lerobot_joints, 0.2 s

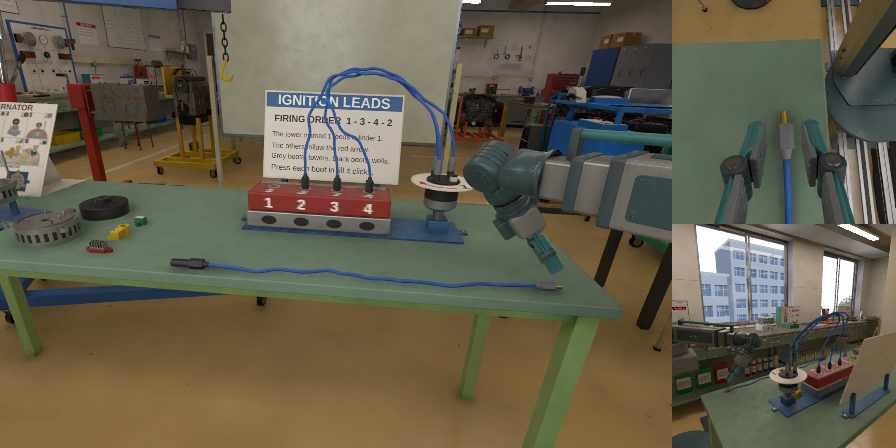R joints 48 87 28 22 -31 -112 -53, 247 -379 67, -64 -1 -77, -1 100 -1, 28. Torso joints 582. Base. Camera 612 288 389, 7 -92 -38, -100 -9 3
{"j1.pos": 47.8, "j2.pos": 86.7, "j3.pos": 28.3, "j4.pos": 21.8, "j5.pos": -31.0, "j6.pos": -112.1, "j7.pos": -53.3, "grip.pos": 29, "t1.pos": 581.5, "forward.pos": 0.0, "left.pos": 0.0, "turn_left.pos": 0.0}

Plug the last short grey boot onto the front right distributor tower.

{"j1.pos": 48.2, "j2.pos": 86.4, "j3.pos": 26.6, "j4.pos": 20.1, "j5.pos": -31.6, "j6.pos": -111.7, "j7.pos": -54.3, "grip.pos": 29, "t1.pos": 581.5, "forward.pos": 0.0, "left.pos": 0.0, "turn_left.pos": 0.0}
